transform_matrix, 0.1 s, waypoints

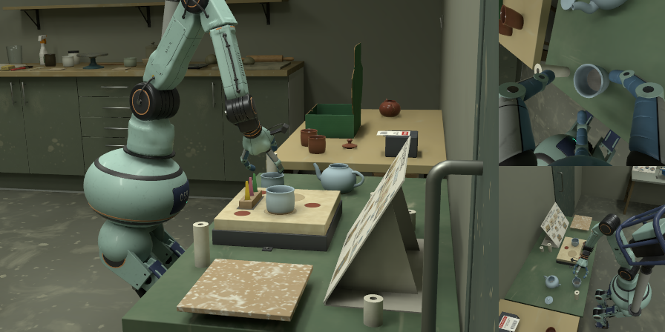R 323 9 868, 16 63 -76, -18 -73 -65, 91, tips 0 -54 147, 47 27 147, -46 27 146. Base. Camera 769 -2018 1362, -24 94 -24, 97 24 -3
matrix: 0.971 -0.179 0.161 0.323 -0.240 -0.734 0.635 0.009 0.004 -0.655 -0.756 0.868; gripper: 0.091; thumb: 0.000 -0.054 0.147; index: 0.047 0.027 0.147; middle: -0.046 0.027 0.146
base: 0.000 0.000 0.000

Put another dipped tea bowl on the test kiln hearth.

matrix: 0.969 -0.183 0.166 0.326 -0.247 -0.736 0.630 0.025 0.007 -0.652 -0.758 0.854; gripper: 0.098; thumb: 0.000 -0.057 0.147; index: 0.048 0.028 0.147; middle: -0.050 0.028 0.146
